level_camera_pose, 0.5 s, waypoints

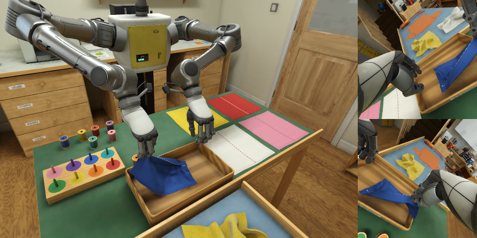R -83 436 477, -1 100 0, 58 0 -81, 0, tips 18 45 134, 25 50 134, 8 53 135, -11 51 131. L 79 455 581, 0 100 0, -51 0 86, 28, tips 15 -28 133, 26 -73 136, 7 -71 135, -11 -72 131. Base. Camera 1360, 2 55 84, 100 -4 0
R479609369499600500558500419000t500500500i500500500m500500500r500500500 L520614395500600500449500586028t500500500i500500500m500500500r500500500 B500500500

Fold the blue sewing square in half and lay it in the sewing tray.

R479610369499600500558500419000t506541476i493479488m497487493r500501500 L516623393500600500453500588027t500499501i499501499m500499500r500499500
